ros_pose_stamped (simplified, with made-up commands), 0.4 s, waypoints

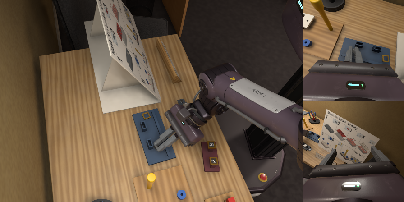R 467 -262 1170, 80 44 -41, 58 -73 36, 110. L 525 227 884, 65 28 -71, 40 -92 0, 7. Base. Camera 626 519 1607, -11 -52 -85, -99 9 7
right_pose: {position: {x: 0.4672, y: -0.2620, z: 1.1695}, orientation: {x: -0.754, y: -0.368, z: -0.544, w: 0.024}}
right_gripper: {position: 0.1100}
left_pose: {position: {x: 0.5246, y: 0.2273, z: 0.8845}, orientation: {x: -0.904, y: -0.187, z: -0.376, w: 0.077}}
left_gripper: {position: 0.0074}
base: {forward: 0.0000, left: 0.0000, turn_left: 0.000}

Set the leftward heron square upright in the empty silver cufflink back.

right_pose: {position: {x: 0.4672, y: -0.2619, z: 1.1694}, orientation: {x: -0.754, y: -0.368, z: -0.544, w: 0.024}}
left_pose: {position: {x: 0.5222, y: 0.2333, z: 0.8820}, orientation: {x: -0.905, y: -0.187, z: -0.374, w: 0.080}}
left_gripper: {position: 0.0086}
base: {forward: 0.0000, left: 0.0001, turn_left: 0.000}
